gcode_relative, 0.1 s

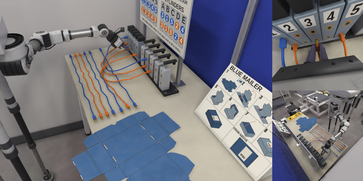R 863 387 66, 70 5 -71, 6 -100 -1, 14. Base. Camera 447 -968 847, 26 73 -63, 94 -33 0

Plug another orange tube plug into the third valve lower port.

G91 G1 X3.8 Y0.3 Z0.1 A0.0 B-0.2 C-0.1 S0.4
